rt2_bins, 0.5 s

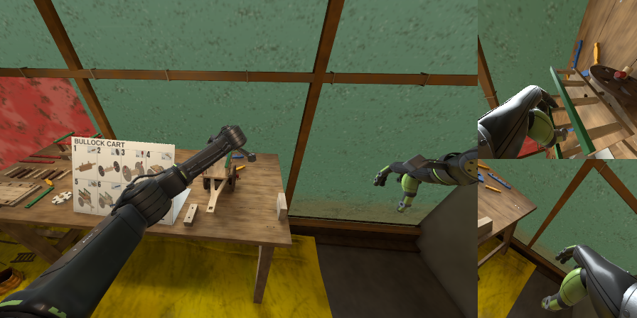R 482 -392 214, 0 0 -100, 100 0 0, 80, tips 15 -1 124, 23 94 126, 6 94 125, -10 40 66, -22 39 59. L 681 176 165, 0 65 -76, -100 1 0, 27, tips 14 -18 124, 14 -75 125, 6 -45 62, -10 -43 56, -22 -41 51. Base. Camera 109 6 581, 81 7 -58, 8 -100 0

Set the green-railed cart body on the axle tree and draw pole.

0 128 128 128 128 128 128 41 128 128 128 128 128 128 128 128 128 128 128 128 128 128 128 129 128 120 129 127 129 223 128 128 128 128 128 128 128 128 128 128 128 128 128 128 128 128 128 128
